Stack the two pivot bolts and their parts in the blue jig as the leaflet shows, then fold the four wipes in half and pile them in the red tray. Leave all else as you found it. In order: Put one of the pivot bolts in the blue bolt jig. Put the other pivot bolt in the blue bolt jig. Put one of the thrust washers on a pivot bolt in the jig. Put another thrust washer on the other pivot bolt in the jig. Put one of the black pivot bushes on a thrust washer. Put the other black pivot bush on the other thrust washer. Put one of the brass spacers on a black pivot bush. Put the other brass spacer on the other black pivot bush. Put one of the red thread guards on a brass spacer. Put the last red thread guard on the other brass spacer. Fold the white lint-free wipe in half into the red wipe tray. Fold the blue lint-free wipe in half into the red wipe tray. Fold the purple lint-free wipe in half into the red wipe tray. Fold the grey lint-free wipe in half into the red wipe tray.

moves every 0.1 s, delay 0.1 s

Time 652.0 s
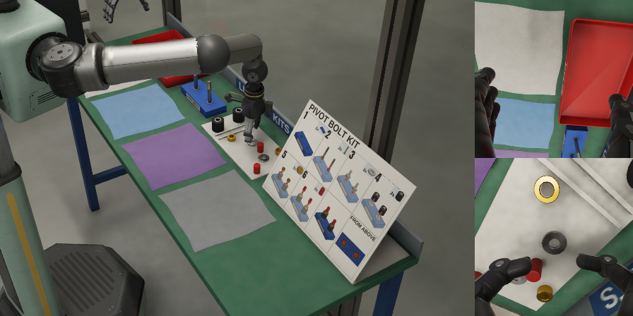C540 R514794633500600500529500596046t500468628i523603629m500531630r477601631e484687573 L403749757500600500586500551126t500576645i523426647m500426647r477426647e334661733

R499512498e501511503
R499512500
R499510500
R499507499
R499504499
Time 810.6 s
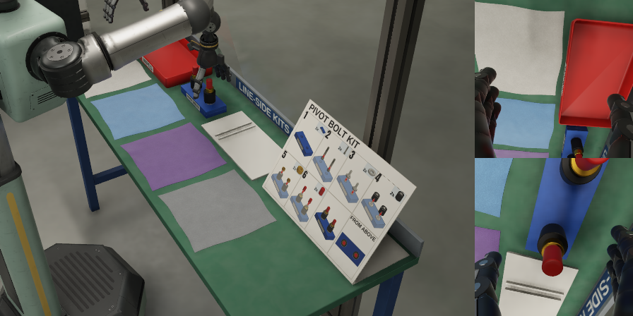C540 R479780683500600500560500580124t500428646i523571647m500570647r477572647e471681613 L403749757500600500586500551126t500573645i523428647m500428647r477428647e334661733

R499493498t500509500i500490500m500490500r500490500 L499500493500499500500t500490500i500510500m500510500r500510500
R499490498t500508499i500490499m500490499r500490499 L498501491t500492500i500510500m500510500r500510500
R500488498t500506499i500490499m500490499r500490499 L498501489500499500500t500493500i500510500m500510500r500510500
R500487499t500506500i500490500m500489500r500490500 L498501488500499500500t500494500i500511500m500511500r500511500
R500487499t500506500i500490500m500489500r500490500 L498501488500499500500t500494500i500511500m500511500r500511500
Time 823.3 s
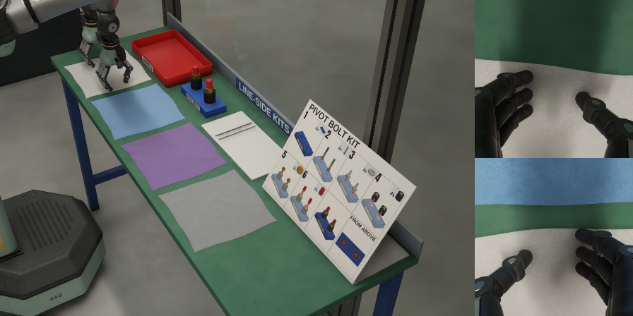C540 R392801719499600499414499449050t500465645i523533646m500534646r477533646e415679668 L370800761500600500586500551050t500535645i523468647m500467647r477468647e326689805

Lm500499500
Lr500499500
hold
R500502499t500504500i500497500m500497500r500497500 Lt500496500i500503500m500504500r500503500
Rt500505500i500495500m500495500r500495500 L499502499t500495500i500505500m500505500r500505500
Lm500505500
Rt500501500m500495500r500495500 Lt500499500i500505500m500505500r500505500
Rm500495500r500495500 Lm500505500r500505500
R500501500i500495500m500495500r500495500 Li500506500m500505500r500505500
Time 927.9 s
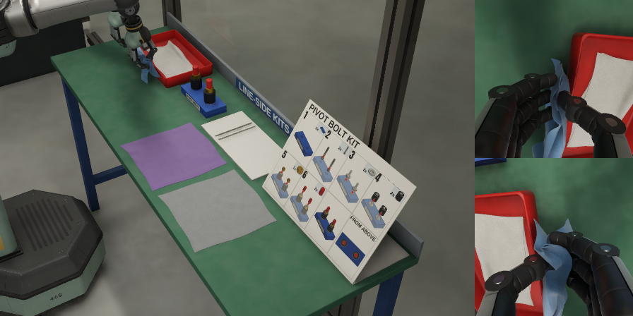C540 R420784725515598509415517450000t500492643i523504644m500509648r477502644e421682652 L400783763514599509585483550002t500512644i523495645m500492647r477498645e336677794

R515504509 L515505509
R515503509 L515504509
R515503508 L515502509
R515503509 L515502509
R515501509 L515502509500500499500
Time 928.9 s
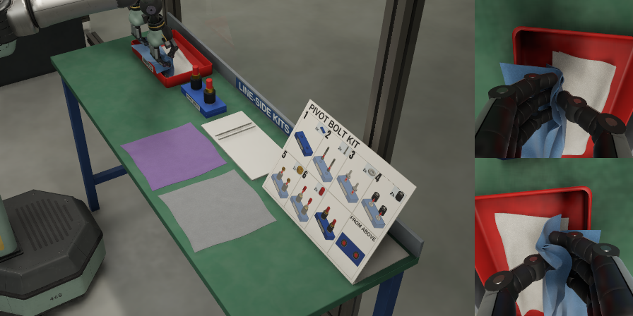C540 R438787735515598509415517450000t500492643i523504644m500509648r477502644e419685661 L418787773515599509585483550002t500512644i523495645m500492647r477498645e343682788

R513507508 L514507508
R512509508 L513509508
R511510506 L511510507
R510510505 L509510506
R507508504 L506508504
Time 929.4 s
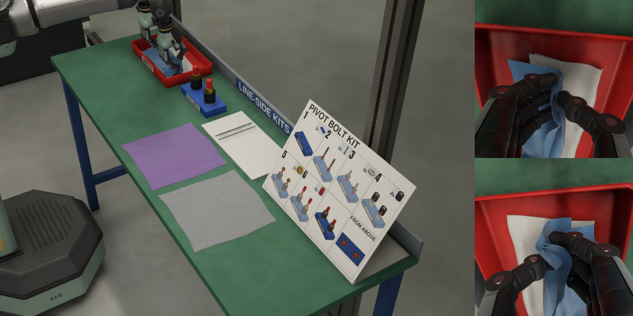C540 R445792739515598509415517450000t500492643i523504644m500509648r477502644e417689667 L425792778515599509585483550002t500512644i523495645m500492647r477498645e347688783

R504505502 L504505503
R502502501 L502502501
L500501500
R499500500
hold
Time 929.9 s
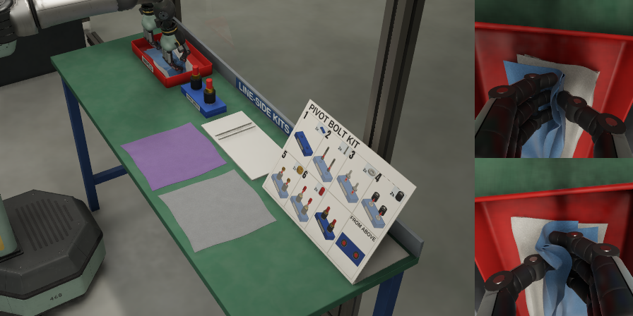C540 R447795741515598509415518450000t500492643i523504644m500509648r477502644e416692669 L427794779515598509585483550002t500512644i523495645m500492647r477498645e349691781

hold
hold
hold
R499498498
hold
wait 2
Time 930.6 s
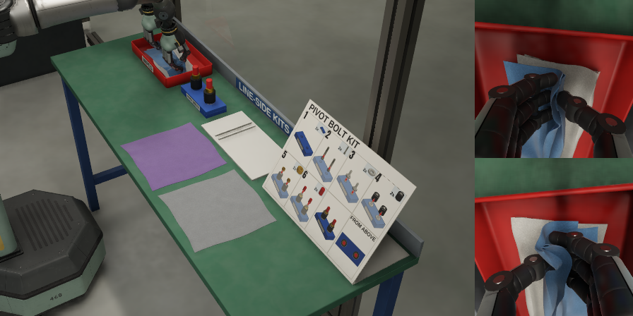C540 R447795741515598509415518450000t500492643i523504644m500509648r477502644e416692669 L427794779515598509585483550002t500512644i523495645m500492647r477498645e349691781

R500500500 L499499500
R502500500
R504500501 L500499501
R506499503 L501499501
R505499502
R503499501 L499499501
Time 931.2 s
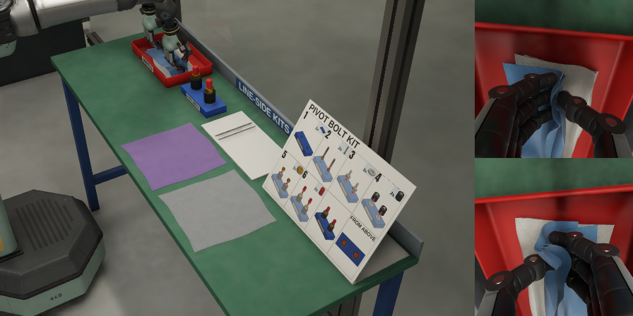C540 R450795742515598509415518450000t500492643i523504644m500509648r477502644e416693671 L428794779515598509585483550002t500512644i523495645m500492647r477498645e349691780

hold
L499499500
hold
hold
hold
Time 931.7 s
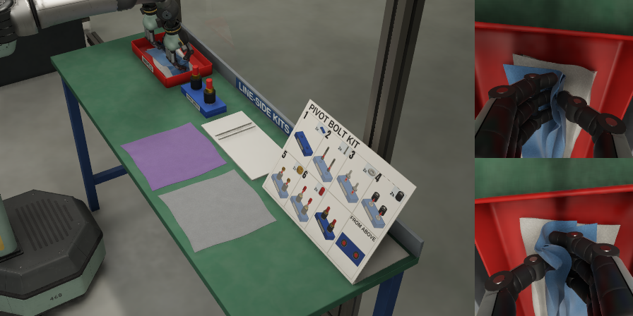C540 R451795742515598509415518450000t500492643i523504644m500509648r477502644e415693671 L428794780515598509585483550002t500512644i523495645m500492647r477498645e349691780

hold
R497500498 L498499500
R495500497 L497500499
R494500496
R492499496 L497499499
R491499495 L496499499
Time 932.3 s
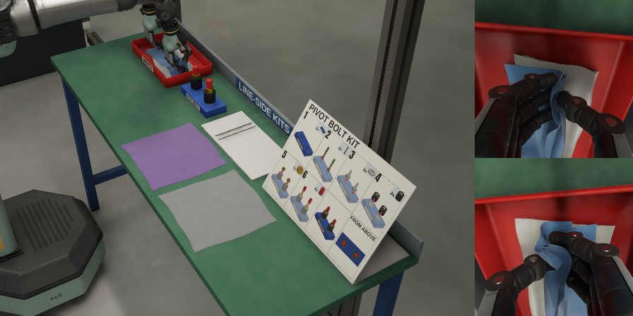C540 R449795741515598509415518450000t500492643i523504644m500509648r477502644e416693670 L428794779515598509585483550002t500512644i523495645m500492647r477498645e349691780

R492500496
R493500496 L497500500
R495500497
R497499498 L498500499
hold
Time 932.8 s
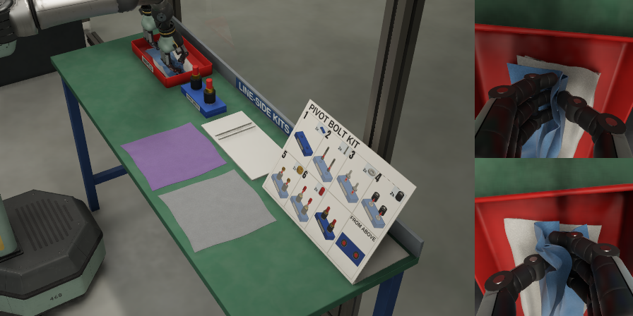C540 R446796740515598509415518450000t500492643i523504644m500509648r477502644e417692668 L427795779515598509585483550002t500512644i523495645m500492647r477498645e349691781

hold
R499499499
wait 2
R499497499 L498497500
R499495499 L498495500
R500492500 L498492500
R500490500 L498490499
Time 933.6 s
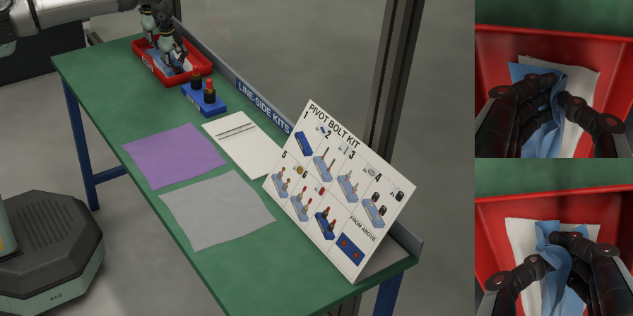C540 R446795739515598509415518450000t500492643i523504644m500509648r477502644e417692667 L427794779515598509585483550002t500512644i523495645m500492647r477498645e348690781

R500487500 L497487499
R499484499 L496484498
R498483499 L495483498
R497483498e498489503 L495483498
R495484498 L495484498
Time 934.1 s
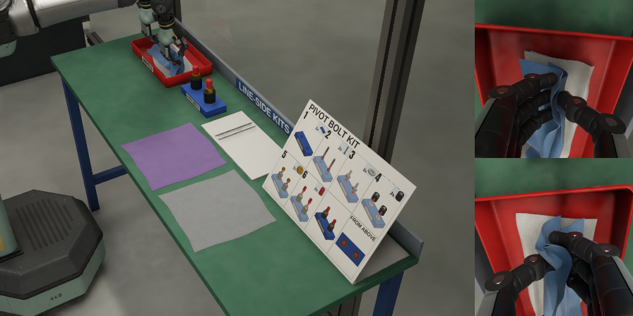C540 R446787739515598509415518450000t500492643i523504644m500509648r477502644e417688666 L425786778515598509585482550002t500512644i523495645m500492647r477498645e347686783

R494484497 L493485497
R492485495 L491485495
R490486494 L490487494
R488489493 L488489493e497491502
R487491493 L487490493
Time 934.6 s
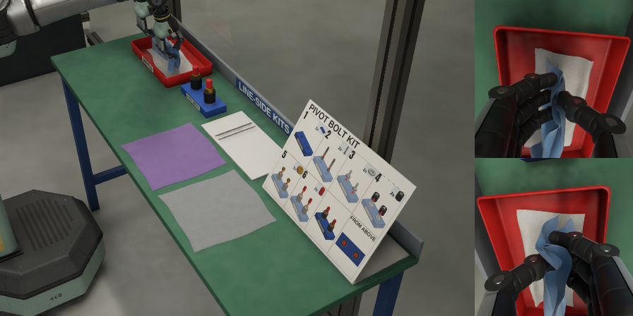C540 R442780737515598509415518450000t500492643i523504644m500509648r477502644e418682663 L422779776515598509585482550002t500512644i523495645m500492647r477498645e344680786

R487491492 L486492493
R487492492 L487493493
R489494493 L488494493
R491495495 L490495494
R493496496 L493496496
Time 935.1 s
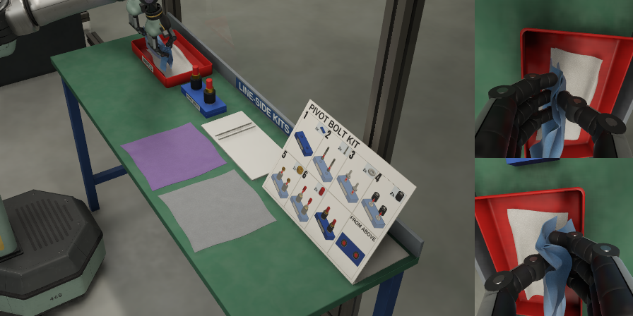C540 R436776734516598509415518450000t500492643i523504644m500509648r477502644e419679658 L415775772515598509585482550002t500512644i523495645m500492647r477498645e340676789

R495497497 L496497498
hold
L498499500
hold
hold
hold
